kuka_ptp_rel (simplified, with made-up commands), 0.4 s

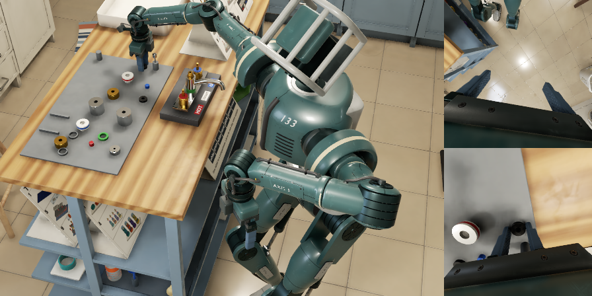R joints 45 89 -67 48 -74 73 -2, 268 -751 21, 1 0 -100, -66 -75 -1, 32. L joints -26 128 45 123 125 -82 53, 343 236 257, 0 0 -100, 0 100 0, 110. Torso joints 406. Base. Camera 768 1090 1485, -29 -64 -71, -91 41 0

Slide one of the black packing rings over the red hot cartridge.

R: PTP_REL {A1 0.37, A2 0.48, A3 0.46, A4 0.46, A5 -0.51, A6 0.69, A7 0.23}
R: GRIP(22.3)
